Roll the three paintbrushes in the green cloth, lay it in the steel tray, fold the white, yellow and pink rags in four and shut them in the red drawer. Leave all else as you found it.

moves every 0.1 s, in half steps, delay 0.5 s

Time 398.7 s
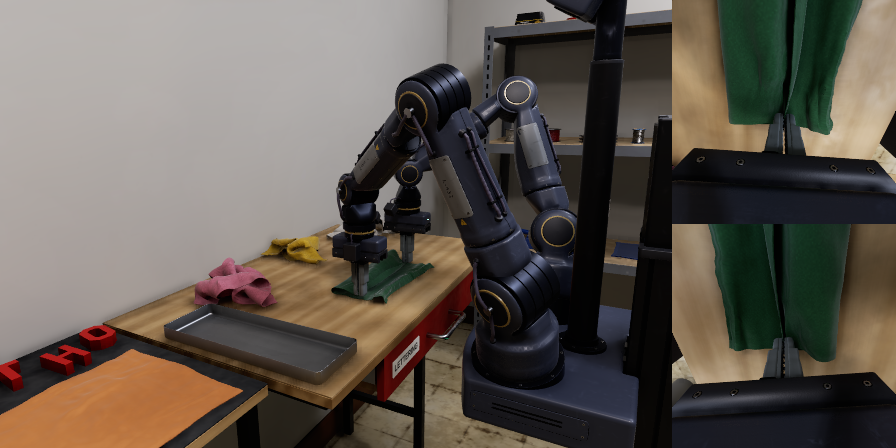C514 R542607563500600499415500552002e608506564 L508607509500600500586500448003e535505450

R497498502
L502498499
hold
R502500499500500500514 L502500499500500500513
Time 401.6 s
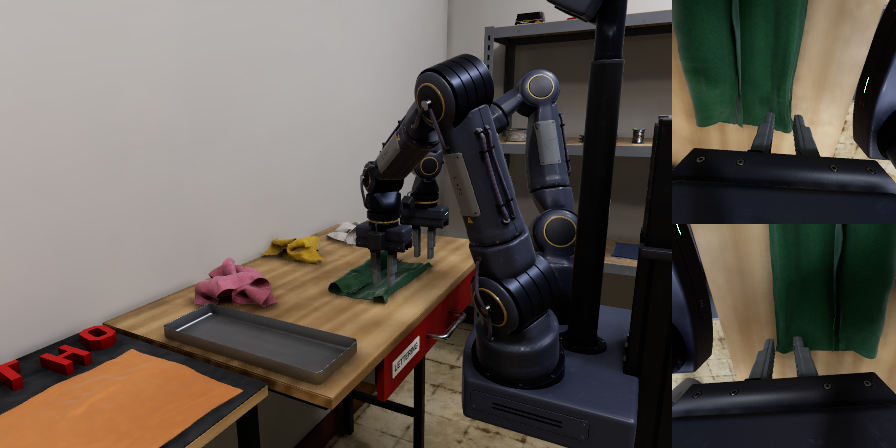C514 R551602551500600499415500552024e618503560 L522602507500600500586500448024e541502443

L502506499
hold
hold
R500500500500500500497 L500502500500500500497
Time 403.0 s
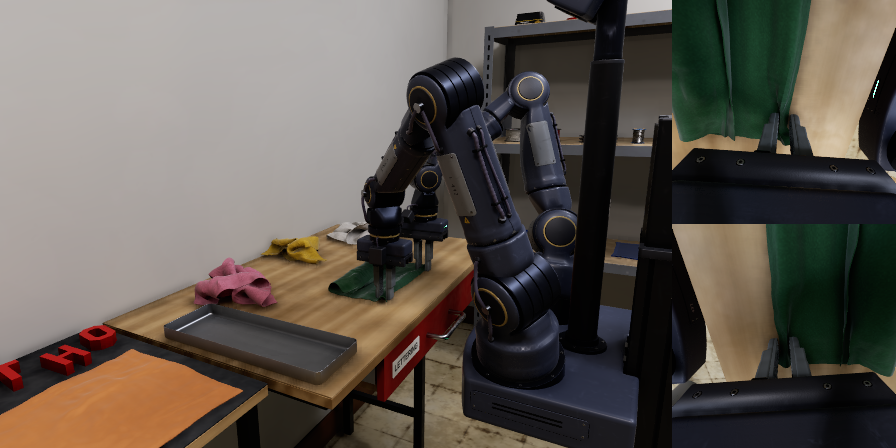C514 R550609551500600500415500552014e613504561 L521609507500600500586501448013e539503447

hold
hold
R499488506 L501484502499500498500
R497472510498500497500 L498468504498500497500
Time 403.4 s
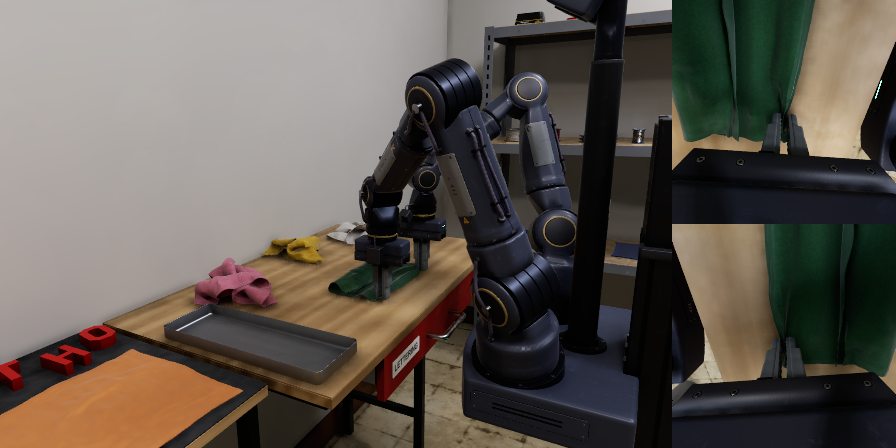C514 R549609552500600499415500552005e612504561 L520609507500600500586501448008e539503447

R493462510498500497504 L496460505496500495497
R491458509499500496500 L494458505496500495504
R489456508498500494500 L490458507496500495500
R485456511496500495500 L486458508496500495500
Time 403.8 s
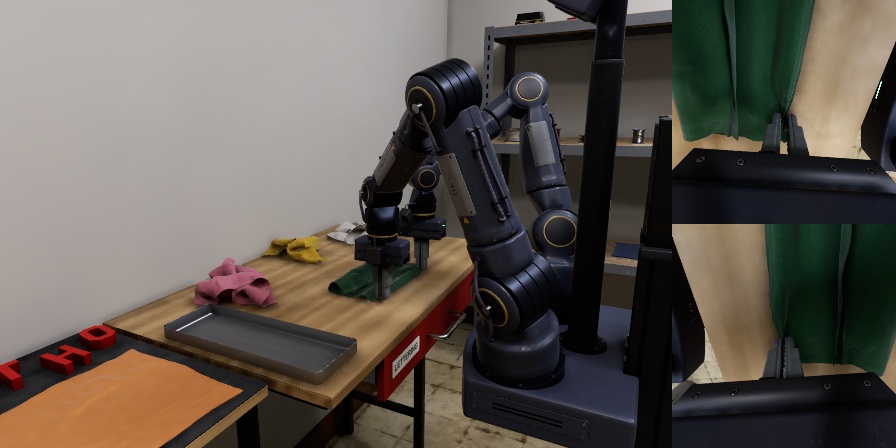C514 R550608552500600499415501552003e612504561 L520609507500600500586501448008e539503447

R481458511496500495500 L483460510496500495500
R481460511498500494500 L481462511496500495500
R479464513498500494500 L478466511496500495500
R478468514496500495500 L477470512496500495500
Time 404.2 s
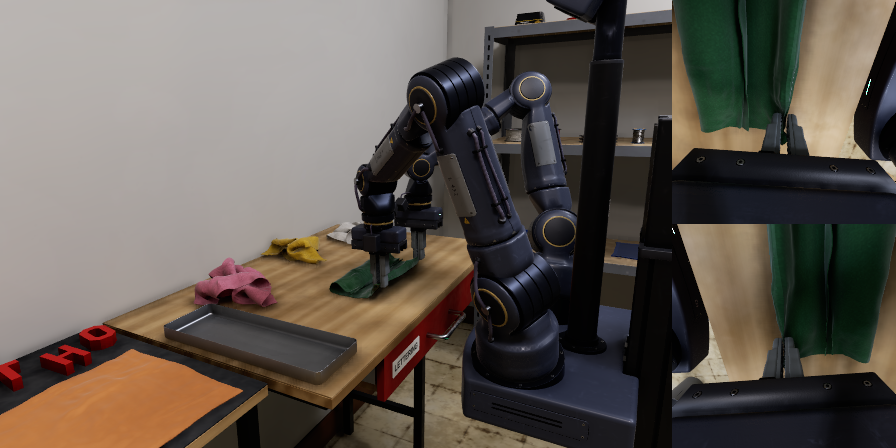C514 R548601554503600498415503552002e614504561 L519601509503600498586497449007e539503446

R476474515496500495500 L475474516496500495500
R476478518498500494500 L475478516496500495500
R473482517498500494500 L472480516496500495500
R471482518496500495500 L470482517498500497500
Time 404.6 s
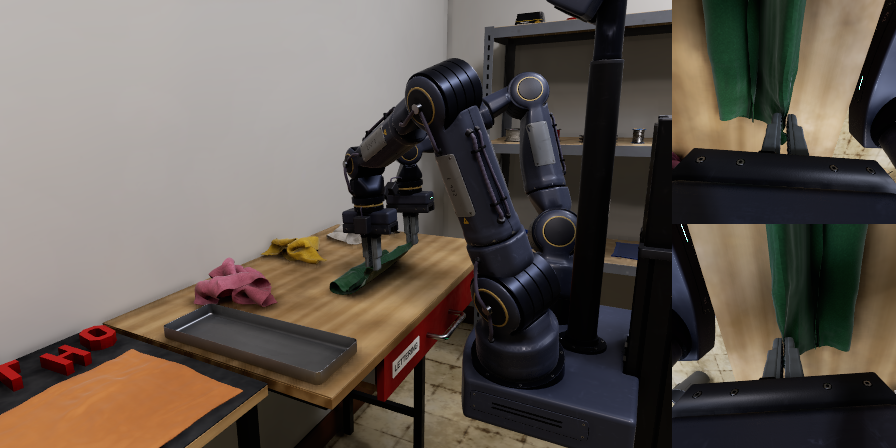C514 R544592557507600496415508552002e612504561 L515593511507600496586492449007e538503447

R471486518496500495500 L470488517498500497500
R473492517496500495500 L472492516496500495500
R473498517498500494500 L472498516496500495500
R473504517498500494500 L472504516496500495500
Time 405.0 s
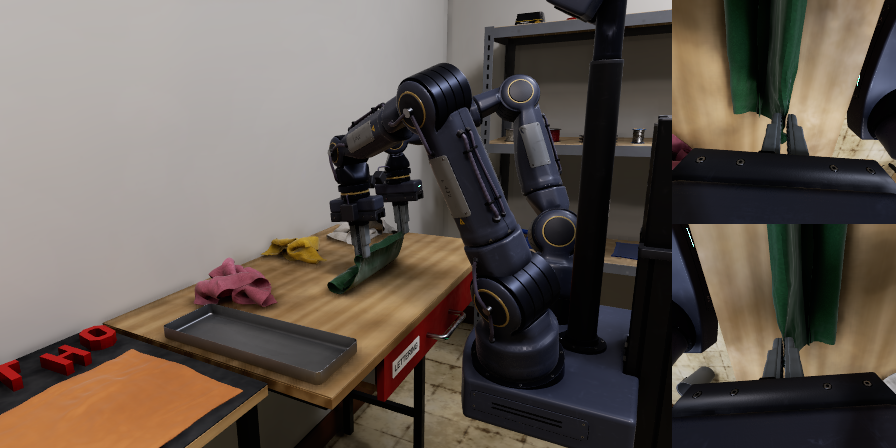C514 R538586560511599493415513552002e607506563 L510587515511599493585487449007e535505451

R473508517496500495500 L472508516498500494500
R475512516496500495500 L473512514498500494500
R475516516498500494500 L475516516496500495500e479524540
R473520517498500494500 L472520516496500495500
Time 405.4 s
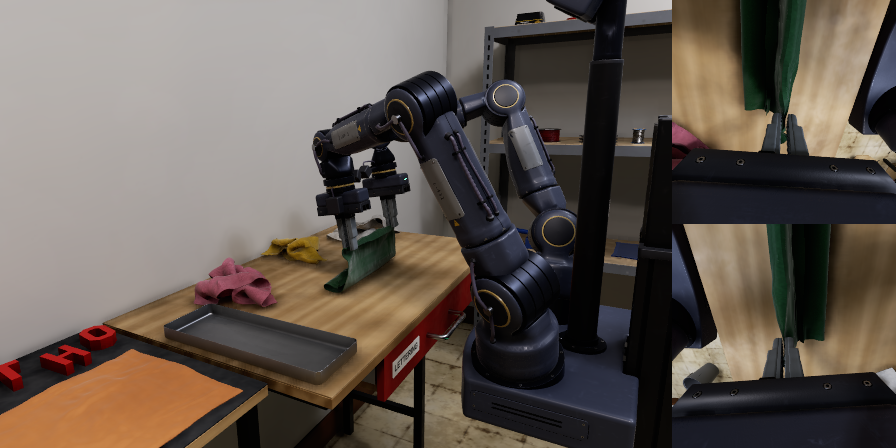C514 R531584565515598490416518551002e597509565 L502584519515598491584483449007e530508458

R475522516496500495500 L473522514496500495500
R476522515496500495500 L475522513495500494500
R478528514497500492500 L478526514495500494500
R478534514497500492500 L478532514495500494500
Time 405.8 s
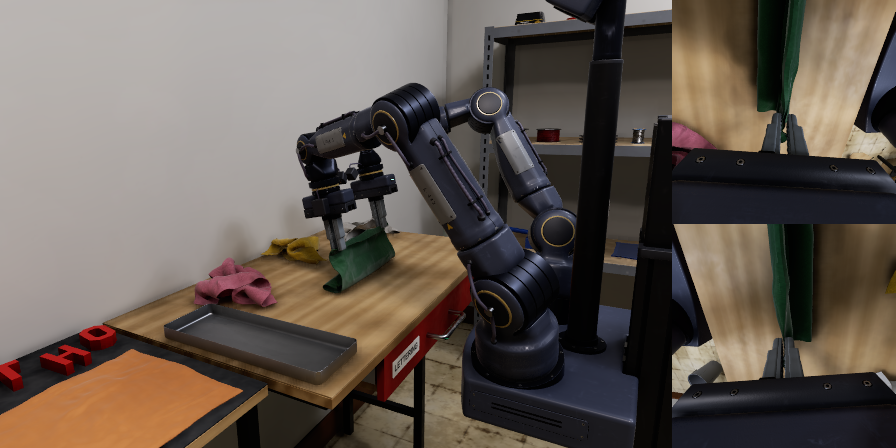C514 R526585568519597488417523551002e591513566 L497586522519598489584478450007e526512463

R479536513495500494500 L478534511495500494500
R484536512495500494500 L483534510495500494500
R487534509498500494500 L486532508496500495500
R489528505498500494500 L489528505498500497500
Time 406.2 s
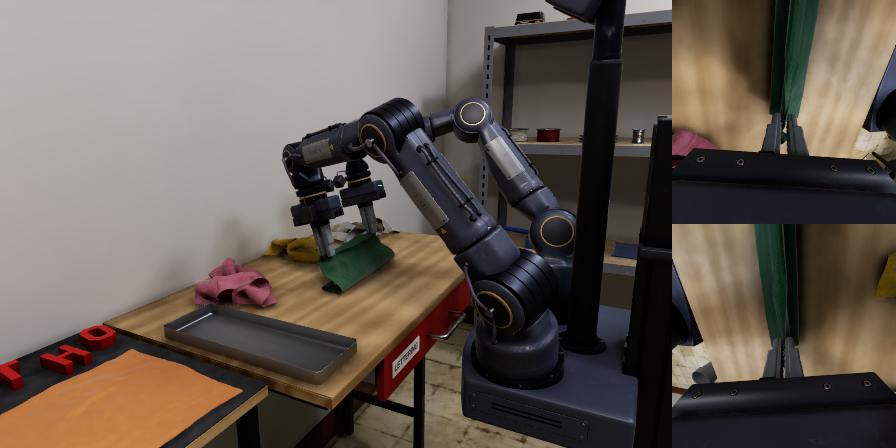C514 R520590571523596485418527550002e582519568 L491591526523596486582473450007e521518471

R492522503 L492522503498500497500
R495520504498500497500 L494520502498500497500
R498512501 L497512500
hold
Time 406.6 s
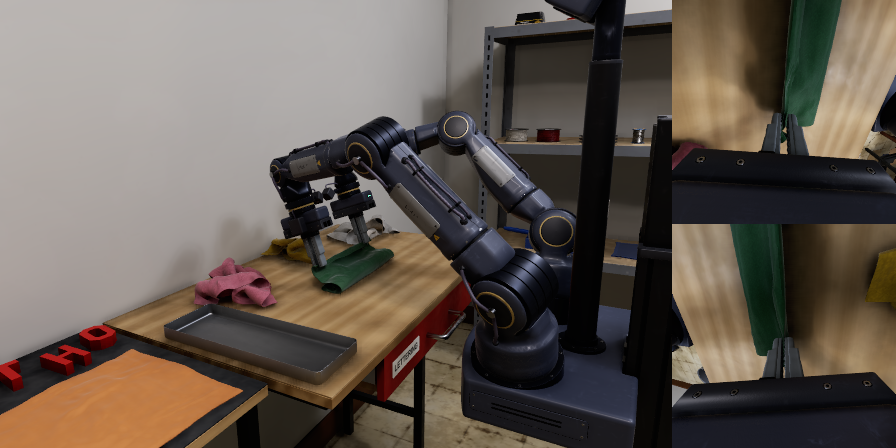C514 R514599575529594482420534549002e572528571 L486599529529594482581466452007e515527479

hold
L502498499
R503500500 L502500499
R503506500501500502500 L502506499501500502500
